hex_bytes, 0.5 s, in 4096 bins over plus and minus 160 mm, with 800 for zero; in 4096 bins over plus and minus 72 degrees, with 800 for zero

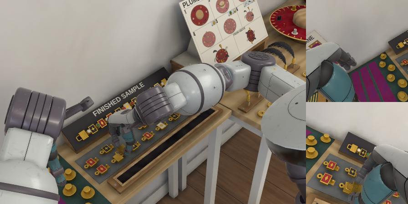R -139 842 786, -10 99 -7, -66 -1 75, 12, tips 22 35 153, 23 80 155, 9 55 79. L -280 610 531, 0 100 0, 73 0 -69, 119, tips 22 14 152, 30 -130 154, 6 -130 154. Base. Camera 1689, -3 64 76, 100 5 0

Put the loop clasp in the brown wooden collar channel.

97F5598EF7FB811813FFF800800800800800800800800800800800800800800800000800800800800800800800800800800800800
